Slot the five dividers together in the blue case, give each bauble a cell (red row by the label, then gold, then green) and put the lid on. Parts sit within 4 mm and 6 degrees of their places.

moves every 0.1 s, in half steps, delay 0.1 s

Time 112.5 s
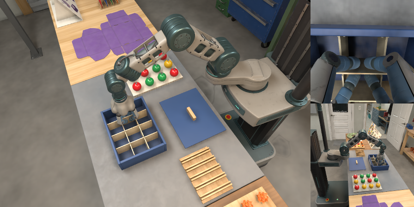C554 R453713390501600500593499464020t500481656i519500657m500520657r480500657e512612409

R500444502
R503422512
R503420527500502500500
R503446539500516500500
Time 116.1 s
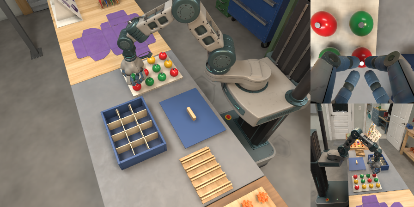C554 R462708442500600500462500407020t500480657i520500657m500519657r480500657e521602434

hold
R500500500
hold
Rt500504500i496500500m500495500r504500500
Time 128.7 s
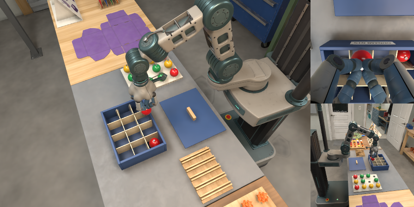C554 R477689387500600500462500407006t500487657i512500657m500512658r486500658e539593409

R506536420
R504560452
R502574482
R500570498
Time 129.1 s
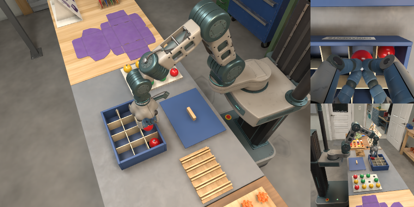C554 R478699373500600500462500407006t500487657i512500657m500512658r486500658e535596399

R500556500
R500538502
R500522502
hold
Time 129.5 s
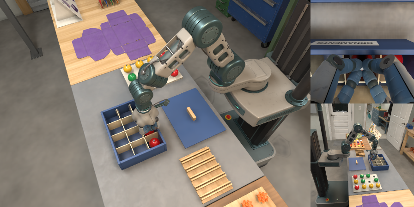C554 R478710373500600500462500407006t500487657i512500657m500512658r486500658e530600397

R500502500
hold
hold
R500500500i499500500m500498499r502500499
Rt500500501i501500500m500501500r499500500
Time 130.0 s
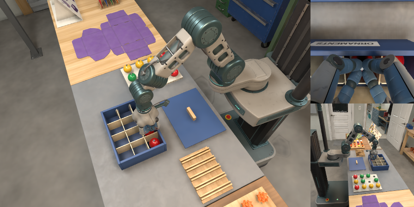C554 R478710373500600500462500407006t500487657i512500657m500512657r487500658e529600397

Rt500498500i502500500m500502500r498500500
Rt500496500i504500500m500504500r496500500
R500500500
Rm500503500r497500500
R500494500t500497500i503500500m500504500r497500500
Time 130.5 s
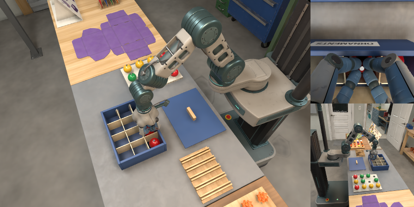C554 R478710373500600500462500407013t500484657i516500657m500516658r483500658e529600397

R500472500i503500500
R501450506
R512442532
R523450563
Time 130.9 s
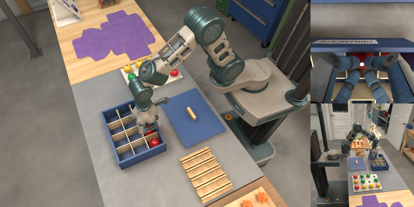C554 R478705373500600500462500407019t500481657i519500657m500519658r481500658e532598398

R530470588
R534490599
R536500601e539484547
R538500603
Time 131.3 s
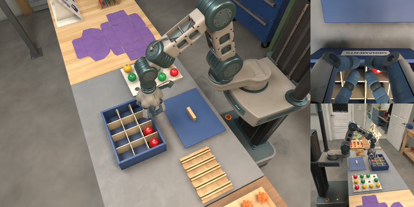C554 R484698390499600499462499407019t500481657i519500657m500520658r480500658e541592409

R538500601
R536500603
R536500603
R536500603
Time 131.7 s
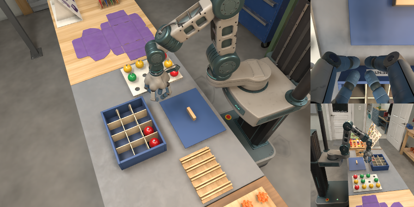C554 R492698412499600499462499407019t500481657i519500657m500520658r480500658e550590420

R536500603
R536500603
R536504603
R536506603
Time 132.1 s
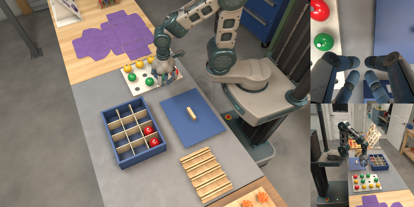C554 R500698433500600499462499407019t500481657i519500657m500520658r480500658e558589429

R536510601
R535512597
R531514578
R521510557
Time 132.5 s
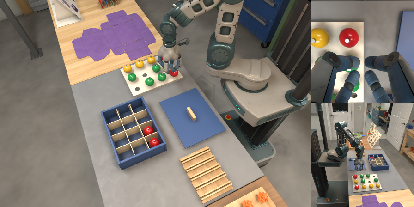C554 R508700455500600499462499407019t500481657i519500657m500520658r480500658e561589438

R511506529
hold
hold
hold
